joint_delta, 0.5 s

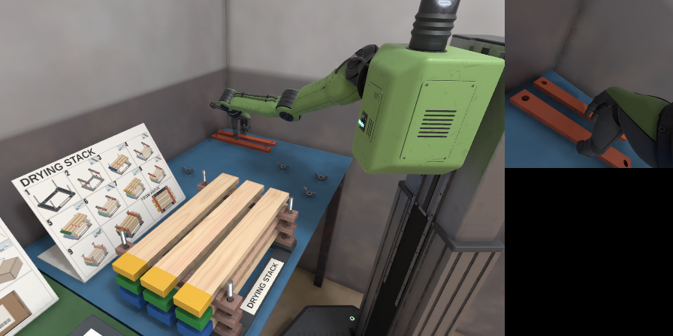R joints 34 48 42 -86 88, 397 -698 52, -3 -1 -100, -50 -87 3, 48, tips 15 15 125, 24 78 126, 6 78 125, -10 41 66. Torso joints 709. Base. Camera 390 588 609, -4 -87 -50, -100 3 3

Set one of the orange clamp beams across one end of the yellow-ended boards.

R500492474530508496t500503500i500498500m501499500r500500500 B500500500
